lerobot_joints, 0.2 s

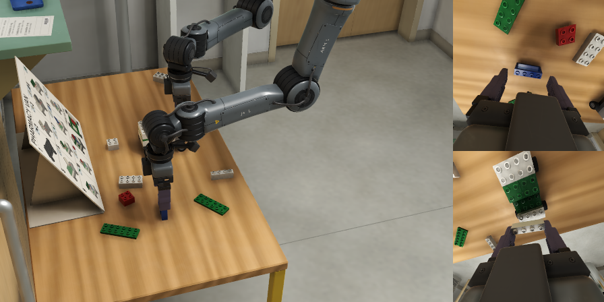R joints 3 -4 -33 93 -14 -98 55, 374 4 113, 0 0 -100, -16 -99 0, 62. L joints 11 1 3 77 0 -89 -8, 496 273 66, 0 0 -100, -8 -100 0, 84. Torso joints 518. Base. Camera 751 1492 1183, -26 -74 -62, -95 31 3
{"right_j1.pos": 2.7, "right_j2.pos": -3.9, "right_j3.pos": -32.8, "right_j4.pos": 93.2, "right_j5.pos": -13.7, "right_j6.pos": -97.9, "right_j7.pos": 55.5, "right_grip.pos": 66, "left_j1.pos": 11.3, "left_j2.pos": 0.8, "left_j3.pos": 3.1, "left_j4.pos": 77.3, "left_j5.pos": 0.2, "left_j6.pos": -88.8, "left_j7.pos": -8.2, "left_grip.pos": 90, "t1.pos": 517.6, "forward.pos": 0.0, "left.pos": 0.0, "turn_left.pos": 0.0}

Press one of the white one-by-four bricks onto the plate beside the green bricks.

{"right_j1.pos": 5.4, "right_j2.pos": -5.2, "right_j3.pos": -29.1, "right_j4.pos": 89.3, "right_j5.pos": -16.9, "right_j6.pos": -97.0, "right_j7.pos": 48.7, "right_grip.pos": 53, "left_j1.pos": 11.3, "left_j2.pos": 0.7, "left_j3.pos": 3.1, "left_j4.pos": 77.4, "left_j5.pos": 0.2, "left_j6.pos": -88.8, "left_j7.pos": -8.2, "left_grip.pos": 90, "t1.pos": 517.6, "forward.pos": 0.0, "left.pos": 0.2, "turn_left.pos": 0.0}
